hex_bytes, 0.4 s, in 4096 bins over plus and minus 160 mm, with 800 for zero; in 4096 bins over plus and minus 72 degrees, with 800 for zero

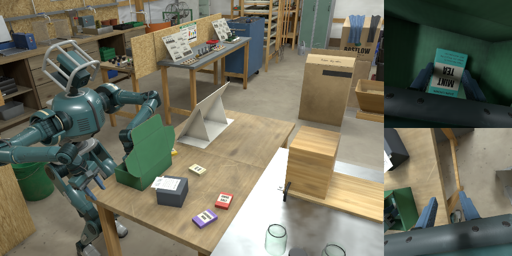R -403 753 934, 32 94 11, -45 25 -85, 44. L -293 874 1214, 20 97 -13, -51 -1 -86, 57. Base. Camera 1696, -2 46 89, 100 4 0

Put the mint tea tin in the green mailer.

80080080080080080099B7FF80280B8008068005DE800800800
